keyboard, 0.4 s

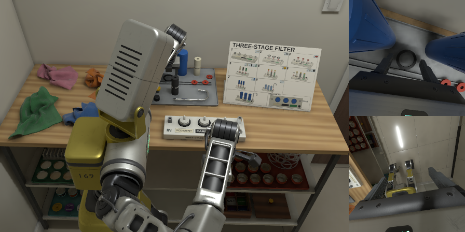R 124 769 530, 0 100 0, -1 0 -100, 110. L -18 1056 1430, -1 95 30, 100 0 2, 70. Base. Camera 1938, 1 69 72, 100 -1 0

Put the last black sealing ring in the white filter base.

L> f11 w3
